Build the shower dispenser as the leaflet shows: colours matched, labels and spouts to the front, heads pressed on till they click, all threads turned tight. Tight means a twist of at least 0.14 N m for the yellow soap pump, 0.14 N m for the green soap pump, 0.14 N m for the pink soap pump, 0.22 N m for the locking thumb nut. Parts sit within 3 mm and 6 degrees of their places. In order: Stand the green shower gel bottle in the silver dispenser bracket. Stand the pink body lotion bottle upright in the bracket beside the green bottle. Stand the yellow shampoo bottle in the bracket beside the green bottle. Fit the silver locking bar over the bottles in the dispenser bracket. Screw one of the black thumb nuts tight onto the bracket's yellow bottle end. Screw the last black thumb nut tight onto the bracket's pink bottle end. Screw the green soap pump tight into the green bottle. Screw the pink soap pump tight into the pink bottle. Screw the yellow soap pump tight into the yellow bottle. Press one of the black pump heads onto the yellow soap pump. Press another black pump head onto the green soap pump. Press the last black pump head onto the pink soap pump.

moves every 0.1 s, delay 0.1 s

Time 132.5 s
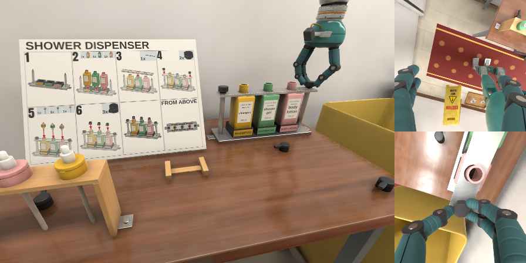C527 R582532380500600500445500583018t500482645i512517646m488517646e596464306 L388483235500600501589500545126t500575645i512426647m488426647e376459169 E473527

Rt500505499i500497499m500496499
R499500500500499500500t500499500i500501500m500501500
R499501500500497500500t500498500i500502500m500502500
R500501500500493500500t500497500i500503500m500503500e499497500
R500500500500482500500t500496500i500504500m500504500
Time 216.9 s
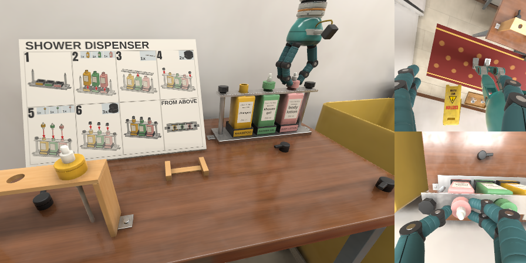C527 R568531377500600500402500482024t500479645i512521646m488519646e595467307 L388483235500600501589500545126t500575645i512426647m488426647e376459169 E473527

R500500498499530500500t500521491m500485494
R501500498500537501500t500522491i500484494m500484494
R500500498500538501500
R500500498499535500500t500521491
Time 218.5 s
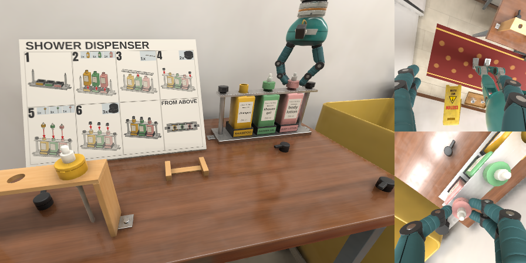C527 R568531376500600500418500557027t500478645i512523646m488522647e596467307 L388483235500600501589500545126t500575645i512426647m488426647e376459169 E473527

R500500500t500496500i500504500m500504500
Rt500495500i500505500m500505499
R500500500
Ri500501500m500502499
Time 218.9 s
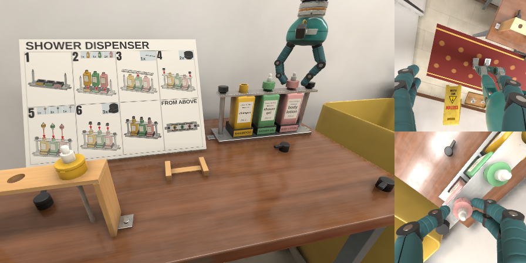C527 R568531376500600500418500557037t500473645i512527646m488527647e596467307 L388483235500600501589500545126t500575645i512426647m488426647e376459169 E473527

R500498500t500495500i500503500m500503500
R500490500i500503500m500503500
R500479500t500496500
R499472498
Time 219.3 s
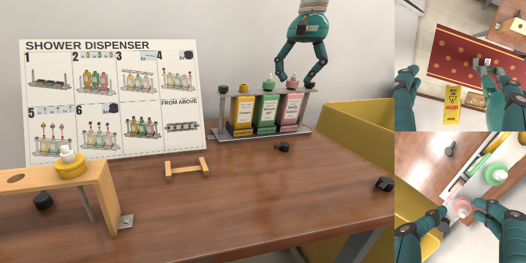C527 R568526376500600500418500557044t500469645i512530646m488530646e596465307 L388483235500600501589500545126t500575645i512426647m488426647e376459169 E473527

R495471495500498500500
R482477487500486500500
R469484478500473500500
R461490472500463500500
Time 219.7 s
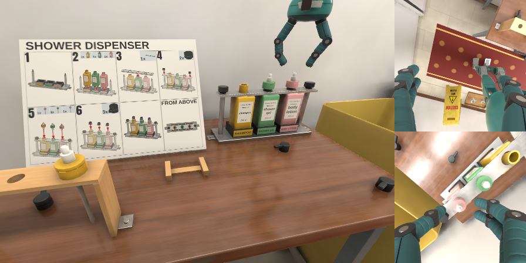C527 R561516371500600500408500539045t500468645i512531646m488530646e597460305 L388483235500600501589500545126t500575645i512426647m488426647e376459169 E473527

R458493468500458500500
R457497467499457499500e496493501
R456499468499457499500e492495503
R455500468500457500500
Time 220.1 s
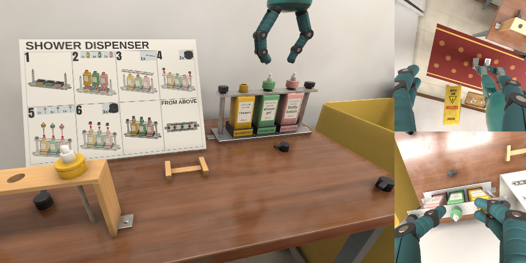C526 R540507361501600500403501475045t500468645i512531646m488530646e594451309 L387476238500600501589500545126t500575645i512426647m488426647e375452171 E473527

R456500468500457501500
R456501467499457500500
R456502467499457500500
R456503468500457500500
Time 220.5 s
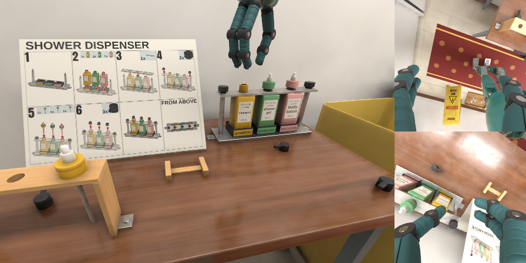C526 R520507346500600500439500421045t500468645i512531646m488530646e587452312 L386476238500600501589500545126t500575645i512426647m488426647e375452171 E473527

R455504468500457500500
R455503467500457500500
R456503467500457500500
R456504468500457500500
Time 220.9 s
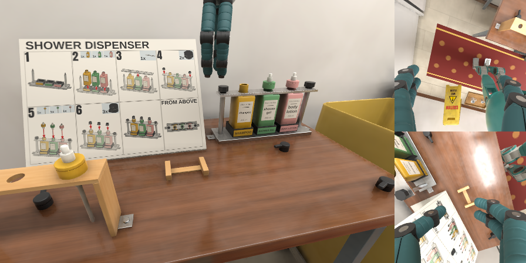C526 R501509332500600500499500400045t500468645i512531646m488530646e574454316 L387476238500600501589500545126t500575645i512426647m488426647e375452171 E473527

R455506467500457500500
R455506467500457500500e459503504
R456506468500457500500e458502501
R456507468500456500500
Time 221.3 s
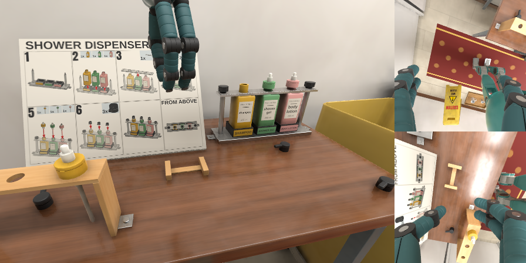C526 R482511317501600500560500420045t500468645i512531646m488530646e556456318 L387476238500600501589500545126t500575645i512426647m488426647e375452171 E473527

R456507468500457500500
R459509470500459500500
R461509471500461501500
R468510477500471501500
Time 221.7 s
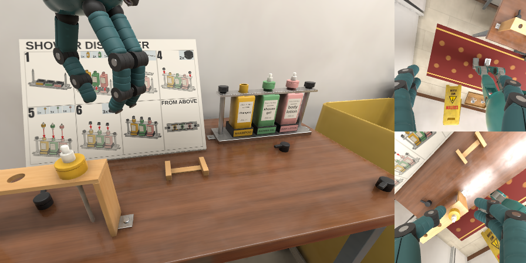C526 R463515304500600500596500471045t500468645i512531646m488530646e538459315 L386476238500600501589500545126t500575645i512426647m488426647e375452171 E473527

R476510483500482500500
R486509489500491500500
R493507494
hold
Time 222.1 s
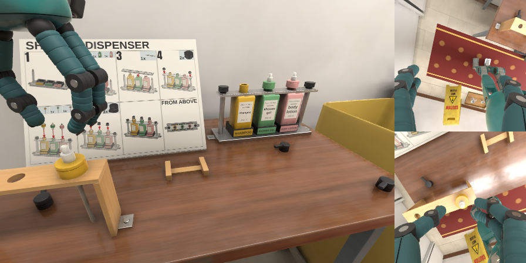C526 R456519298501600500599500488045t500468645i512531646m488530646e530461313 L387476238500600501589500545126t500575645i512426647m488426647e375452171 E473527

R499502500
hold
hold
R502506498
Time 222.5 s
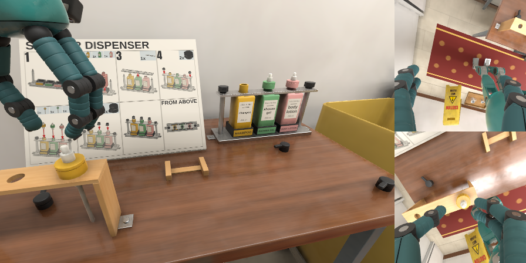C526 R456519298500600500599500487045t500468645i512531646m488530646e529462313 L386476238500600501589500545126t500575645i512426647m488426647e375452171 E473527

R503513495
R503516495
R501516497500500501500
R501516498
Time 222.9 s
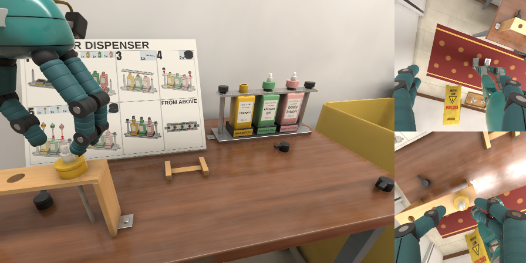C526 R457526297500600500599500487045t500468645i512531646m488530646e530465313 L386476238500600501589499545126t500575645i512426647m488426647e375452171 E473527

R500516499
R500513500
R500510500
R500505500
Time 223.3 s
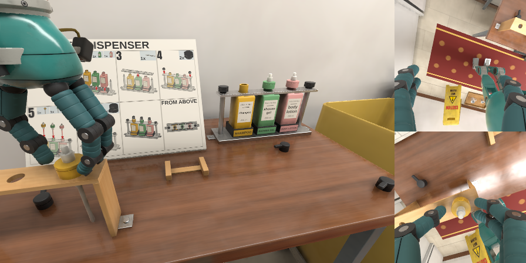C526 R457531296500600500599500487045t500468645i512531646m488530646e530468313 L387476238500600501589500545126t500575645i512426647m488426647e375452171 E473527

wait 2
Rt500504500i500496500m500496500
Rt500505500i500495500
Rt500505500m500495500
Rt500505500i500495500m500495500
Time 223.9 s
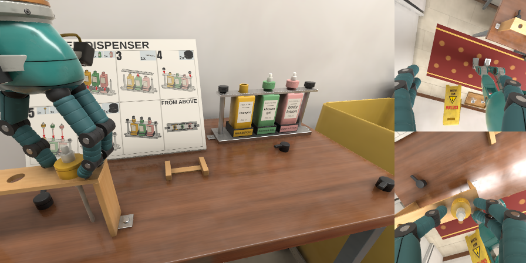C526 R457532296499600500599501487038t500472645i512527646m488527646e531468313 L387476238500600501589500545126t500575645i512426647m488426647e375452171 E473527

Rt500505500i500496500m500496500
Rt500505500i500495500m500496500
Rt500505500i500496500m500496500
Rt500505500i500496500m500496500
